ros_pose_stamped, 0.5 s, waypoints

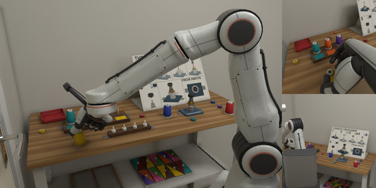R 666 179 929, 59 23 -77, 37 -93 0, 24, tips 24 35 155, 23 99 157, 9 62 105, -14 57 94, -31 55 85. Base. Camera -62 684 1378, 59 -73 -34, -78 -62 -2
pose: {position: {x: 0.6657, y: 0.1788, z: 0.9286}, orientation: {x: -0.925, y: -0.176, z: -0.331, w: 0.064}}
gripper: {position: 0.0243}
thumb: {thumb_x: 0.0242, thumb_y: 0.0350, thumb_z: 0.1546}
index: {index_x: 0.0235, index_y: 0.0989, index_z: 0.1567}
middle: {middle_x: 0.0091, middle_y: 0.0623, middle_z: 0.1051}
ring: {ring_x: -0.0138, ring_y: 0.0574, ring_z: 0.0938}
little: {little_x: -0.0306, little_y: 0.0551, little_z: 0.0847}
base: {forward: 0.0000, left: 0.0000, turn_left: 0.000}

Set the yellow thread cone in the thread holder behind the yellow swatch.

pose: {position: {x: 0.6656, y: 0.1794, z: 0.8926}, orientation: {x: -0.925, y: -0.176, z: -0.331, w: 0.064}}
gripper: {position: 0.0237}
thumb: {thumb_x: 0.0242, thumb_y: 0.0359, thumb_z: 0.1547}
index: {index_x: 0.0237, index_y: 0.0980, index_z: 0.1566}
middle: {middle_x: 0.0091, middle_y: 0.0624, middle_z: 0.1045}
ring: {ring_x: -0.0138, ring_y: 0.0575, ring_z: 0.0938}
little: {little_x: -0.0302, little_y: 0.0555, little_z: 0.0845}
base: {forward: 0.0000, left: 0.0001, turn_left: 0.000}
